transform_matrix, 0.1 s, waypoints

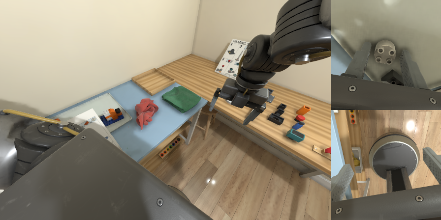R 456 -11 263, 0 0 -100, 0 -100 0, 110. L -108 700 26, 0 0 -100, 54 -84 0, 46. Base. Camera 116 43 570, 57 36 -74, 54 -84 0
right matrix: 1.000 0.000 0.000 0.456 0.000 -1.000 0.000 -0.011 0.000 0.000 -1.000 0.263; gripper: 0.110
left matrix: 0.840 0.543 -0.004 -0.108 0.543 -0.840 -0.001 0.700 -0.004 -0.002 -1.000 0.026; gripper: 0.046
base: 0.000 0.000 0.000

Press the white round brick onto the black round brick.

right matrix: 1.000 0.000 0.000 0.456 0.000 -1.000 0.000 -0.011 0.000 0.000 -1.000 0.262
left matrix: 0.840 0.543 -0.005 -0.108 0.543 -0.840 0.000 0.700 -0.004 -0.002 -1.000 0.026; gripper: 0.006
base: 0.000 0.000 -0.001
